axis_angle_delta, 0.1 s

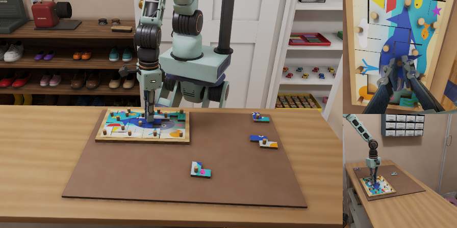R 451 42 48, 2 -2 -100, -70 -72 0, 10. Base. Camera 1217 507 618, -76 -37 -54, -44 90 0

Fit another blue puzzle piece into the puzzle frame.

position: 0.0 0.0 0.0; gripper: 2.4
